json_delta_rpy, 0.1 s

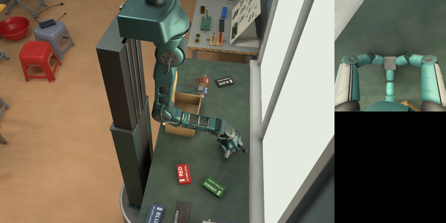R 353 62 799, 1 0 -100, -90 -43 -1, 27, tips 0 -23 137, 19 11 136, -17 10 136. Base. Camera 311 -868 2180, -18 62 -76, 97 26 -2

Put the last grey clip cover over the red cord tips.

{"arm": {"position": {"x": 0.0, "y": 0.0, "z": 1.2}, "grip": 0.08}}
